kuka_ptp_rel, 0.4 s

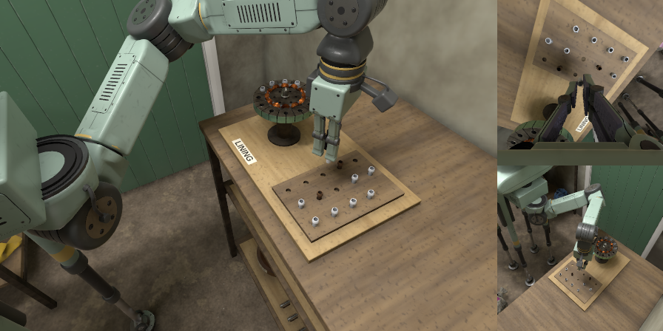R joints -43 115 71 101 61 102 0, 658 -111 117, 0 0 -100, -91 -41 0, 10. Torso joints 451. Base. Camera 354 -401 501, 30 62 -73, 87 -49 -6

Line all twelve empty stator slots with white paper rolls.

PTP_REL {A1 -9.36, A2 0.60, A3 -6.77, A4 -1.11, A5 -2.45, A6 6.12, A7 6.71}
GRIP(7.2)
